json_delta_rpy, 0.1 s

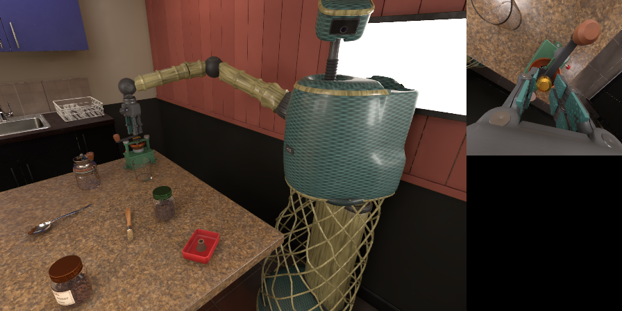R 827 -555 201, 0 0 -100, 68 -73 0, 32. Base. Camera 730 838 637, -29 -86 -41, -95 32 0

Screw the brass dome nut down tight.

{"arm": {"position": {"x": 0.0, "y": -0.4, "z": 0.1}, "rotation": {"roll": -0.1, "pitch": 0.0, "yaw": 2.7}, "grip": 0.00}}
